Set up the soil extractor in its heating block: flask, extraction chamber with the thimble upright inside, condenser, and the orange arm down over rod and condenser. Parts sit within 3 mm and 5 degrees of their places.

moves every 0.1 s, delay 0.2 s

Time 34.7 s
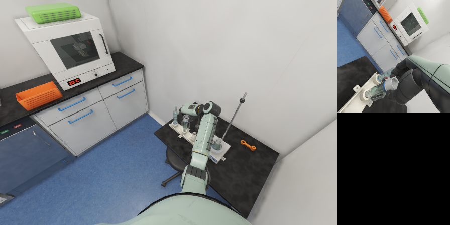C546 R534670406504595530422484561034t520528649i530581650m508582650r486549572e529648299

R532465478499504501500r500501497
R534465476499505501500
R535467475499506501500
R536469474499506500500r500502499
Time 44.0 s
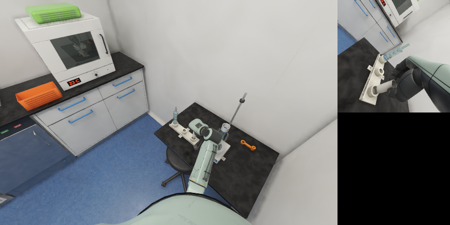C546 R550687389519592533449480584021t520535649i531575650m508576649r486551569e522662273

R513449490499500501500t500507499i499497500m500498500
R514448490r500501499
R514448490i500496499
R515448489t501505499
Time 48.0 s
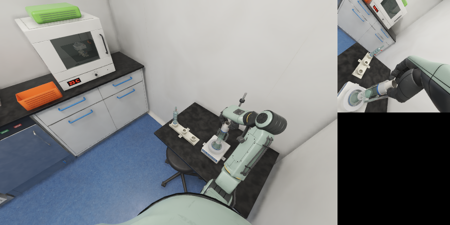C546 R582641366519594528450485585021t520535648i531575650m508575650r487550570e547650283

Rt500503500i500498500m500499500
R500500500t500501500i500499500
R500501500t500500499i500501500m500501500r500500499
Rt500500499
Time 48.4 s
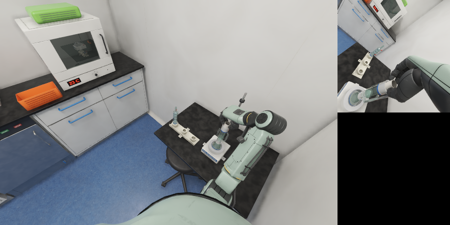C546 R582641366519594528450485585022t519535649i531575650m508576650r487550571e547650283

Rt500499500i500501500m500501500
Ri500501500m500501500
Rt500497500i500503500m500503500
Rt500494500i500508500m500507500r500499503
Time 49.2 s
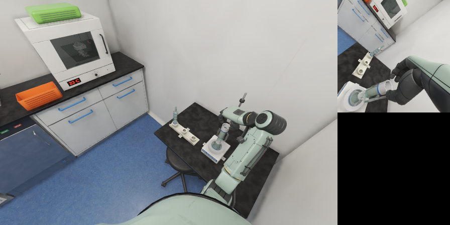C546 R582641366519594528450485585043t519525649i531587650m508587650r487549576e547650283

R495490502500499500500t500492500m500508500r500500502
R486486507501496500500t500496500i500504500
R473485512501493499500
R464486517501491499500
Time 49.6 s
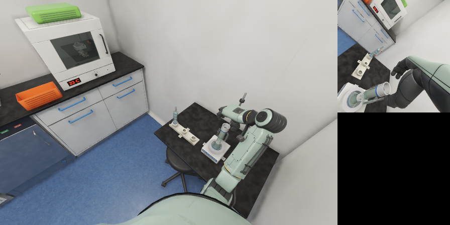C546 R579637367518594529447484584065t519514649i531598650m508598650r487549579e548649285

R458487521502489500500
R457491523502488500500
R458495525502487500500
R459500527502487501500
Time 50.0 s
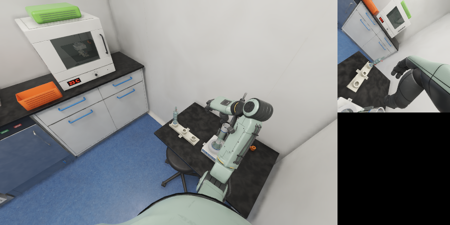C546 R561632376515593534435483574066t519513649i531598650m508599650r487549579e543647292

R460505529502487502500
R462511531502487502500
R465517531502488502500
R469522532502488503500
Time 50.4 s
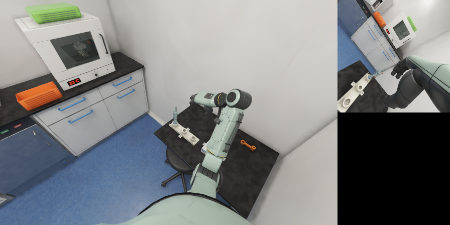C546 R543634390506592538421481559066t519513649i531598650m508599650r487549579e538645299

R473526532502489503500
R476530532502490503500
R479534531501490503500
R482535530501491503500
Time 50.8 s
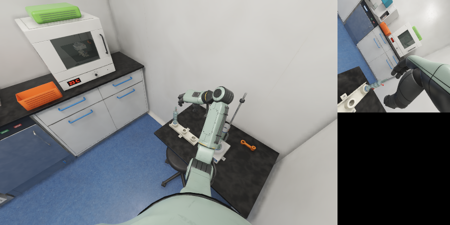C546 R530645404496592539413477544066t519513649i531598650m508599650r487549579e533642304

R483534529501492503500
R485531527501492503500
R487528524501493503500
R489524520501494502500
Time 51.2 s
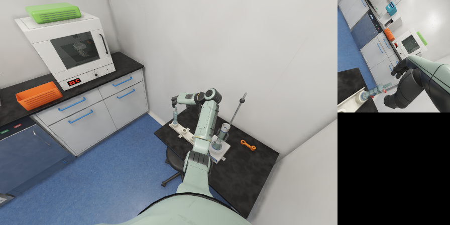C546 R522660417486591538409473532066t519513649i531598650m508599650r487549579e532636312

R492518515500496501500
R495512510500498501500
hold
R501501501
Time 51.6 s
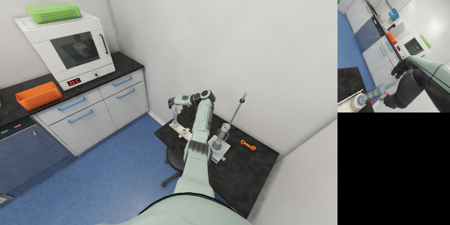C546 R517668424481591537408470525066t519513649i531598650m508599650r487549579e532629318

R501500500
hold
hold
hold
R500505500t500504500i500498500m500498500
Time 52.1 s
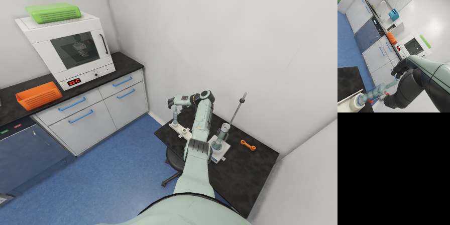C546 R517669424481591537408470525066t519513649i531598650m508599650r487549579e532629318

R500511499500499499500t500507500i500495500m500495500
R500516499
R500517500t500505500i500495500m500495500
R500516499t500504500i500495500m500495500
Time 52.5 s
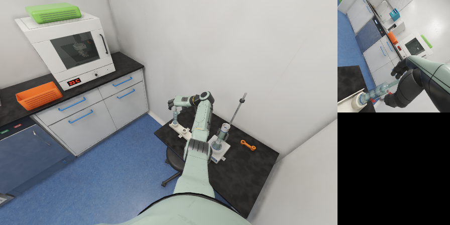C546 R517673424481591537407471525057t519519649i531594650m508595650r487549579e532629318

R500514499i500495500m500495500
R500513500t500503500i500494500m500495500
R500511500t500503500i500494500m500495500
R500506500t500504500i500494500m500495500
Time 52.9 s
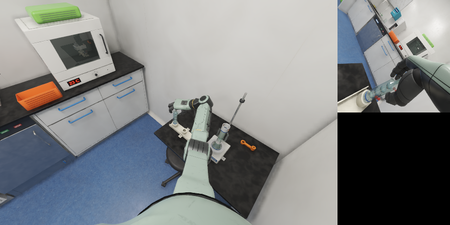C546 R517680424481591537408471525047t519522649i531588650m508589650r487549579e532629319

Rt500504500i500494500m500495500
Rt500504500i500494500m500495500
Rt500504500i500494500m500495500
Rt500504500i500499500m500495500
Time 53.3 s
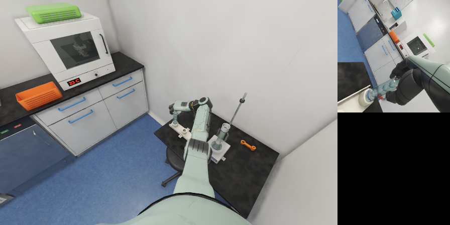C546 R517681424481591537407471525036t519527649i531581650m508583650r487549579e532629319

Rt500503499i500498499m500499499
Rt501509498i499495498m500497498r500500498
Rt501514497i499492498m500494497r500500496
Rt501515497i499492498m500493498
Rt501515497i499492498r500500497
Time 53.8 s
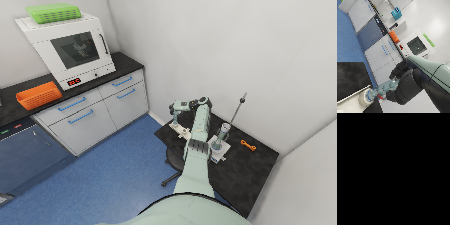C546 R517681424481591537407471525033t519528648i531579650m508581649r487549578e532629319

Ri499492498r500500497
Rt502515497r500500497
R500498500r500501497
R500492500r500501497
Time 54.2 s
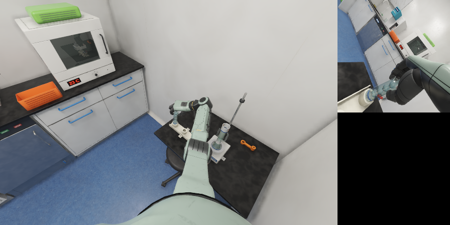C546 R517681424481591537407471525032t519528648i531578650m508580649r487549574e532629319

R500484500
R501477499r500501497
R502473497500501500500
R508472493500504501500
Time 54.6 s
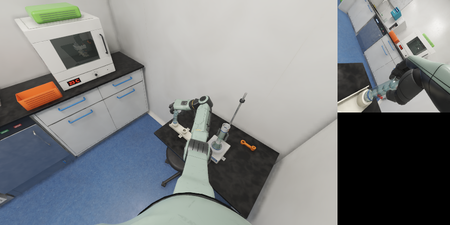C546 R517677424481591537407471525032t519528649i531578650m508580649r487550570e531629318

R514474487500507501500r500501498
R518473484500509500500
R521470481500511500500
R523467479500512500500
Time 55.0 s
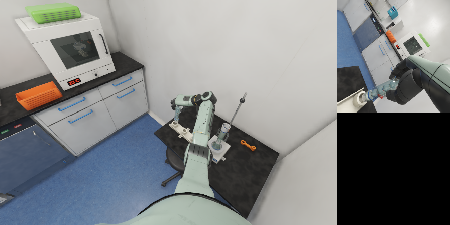C546 R522665420484591538410471532032t519528649i531578650m508580649r487551568e532636312

R525465478499513501500
R526463477499513501500
R527463476499514500500
R527463477499514500500
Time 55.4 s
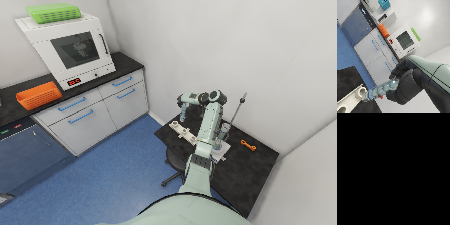C546 R533650410491591541418471549032t519528649i531578650m508580649r487551567e535642304

R526463477499514500500
R527463477499514500500
R527463477499513500500
R528463477500513500500
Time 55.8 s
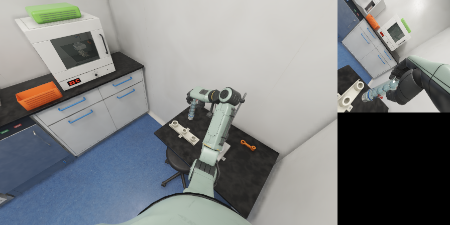C546 R544633400500591541430471565032t519528649i531578650m508580649r487551567e539643301

R529465476500514500500
R529466475499514501500
R530468474499514501500
R532471472499513500500
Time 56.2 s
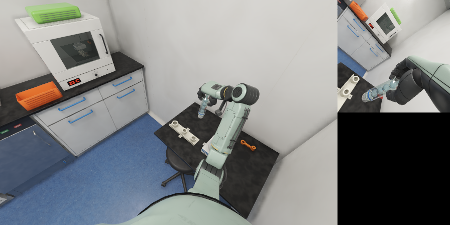C546 R557618389508591540446470579032t519528649i531578650m508580649r487551567e545640300

R534477470498513500500
R535483469498512500500
R533491471499510501500
R529498475499508501500
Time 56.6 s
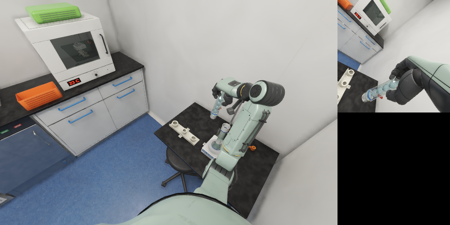C546 R571606376515592537463471588032t519528649i531578650m508580649r487551567e554637298

R519504483499505500500
R509507492
R503505497499501500500
hold
